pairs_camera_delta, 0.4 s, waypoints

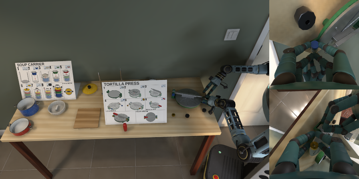R 538 25 1399, -59 79 16, -37 -9 -92, 0, tips 19 -4 130, 19 9 130, -19 19 131, -19 -18 131. L 516 78 1357, -23 -7 97, -84 -50 -23, 15, tips 18 17 130, 19 -14 130, -19 -5 131, -19 4 131. Base. Camera 1080, -4 -70 -71

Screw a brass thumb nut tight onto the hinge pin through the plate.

R: position x=+0 y=-4 z=+3 rotation rx=+26.2 ry=-27.3 rz=-8.8 thumb thumb_x=+0 thumb_y=+1 thumb_z=-1 index index_x=+0 index_y=-4 index_z=-2 middle middle_x=+0 middle_y=-4 middle_z=-1 ring ring_x=+0 ring_y=+5 ring_z=-1 | L: position x=+0 y=-1 z=+0 rotation rx=+0.1 ry=+0.0 rz=+0.0 grip=-14 thumb thumb_x=-1 thumb_y=-26 thumb_z=-14 index index_x=+2 index_y=+38 index_z=-27 middle middle_x=+0 middle_y=+38 middle_z=-31 ring ring_x=+0 ring_y=-38 ring_z=-32 | base forward=+0 left=+0 turn_left=+0.0
